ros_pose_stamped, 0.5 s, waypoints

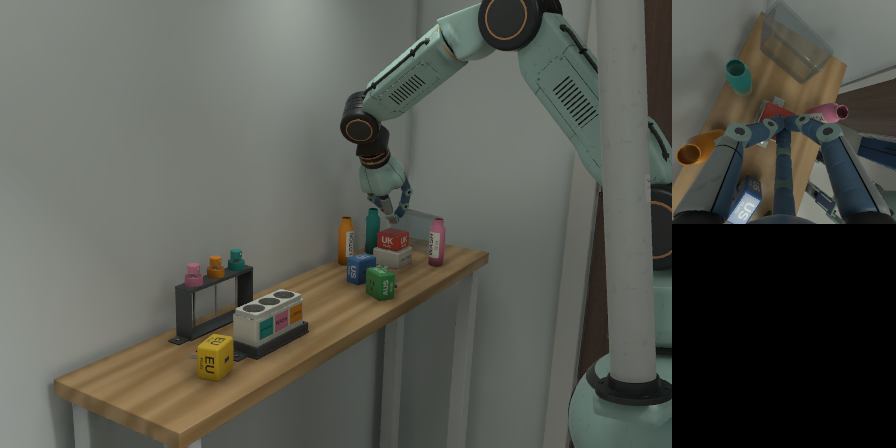R 543 -68 109, 13 -54 -83, -98 -19 -3, 1, tips 0 -8 147, 8 4 147, -8 4 147. Camera -474 1055 480, 70 -66 -25, -68 -73 3
pose: {position: {x: 0.5432, y: -0.0680, z: 0.1091}, orientation: {x: 0.734, y: -0.613, z: 0.234, w: 0.176}}
gripper: {position: 0.0006}
thumb: {thumb_x: 0.0000, thumb_y: -0.0076, thumb_z: 0.1465}
index: {index_x: 0.0077, index_y: 0.0043, index_z: 0.1465}
middle: {middle_x: -0.0076, middle_y: 0.0038, middle_z: 0.1467}

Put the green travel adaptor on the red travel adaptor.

pose: {position: {x: 0.5108, y: 0.0039, z: 0.1067}, orientation: {x: 0.522, y: -0.797, z: 0.261, w: 0.154}}
gripper: {position: 0.0000}
thumb: {thumb_x: 0.0000, thumb_y: -0.0055, thumb_z: 0.1455}
index: {index_x: 0.0054, index_y: 0.0035, index_z: 0.1454}
middle: {middle_x: -0.0056, middle_y: 0.0028, middle_z: 0.1457}
